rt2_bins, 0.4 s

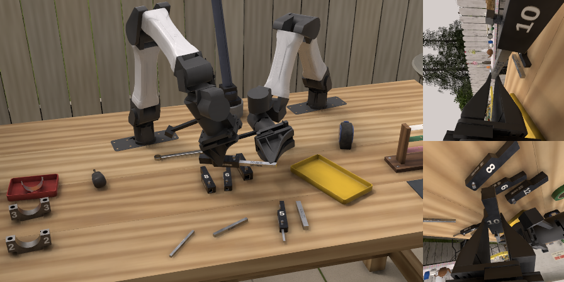R 390 -189 92, 13 48 -87, -82 55 18, 25. L 460 -79 97, 99 -4 -9, -9 18 -98, 9. Camera 1518 -643 840, -81 31 -50, 37 93 -2

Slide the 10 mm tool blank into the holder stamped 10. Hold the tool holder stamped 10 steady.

0 126 128 128 129 131 128 206 122 129 126 123 130 137 240
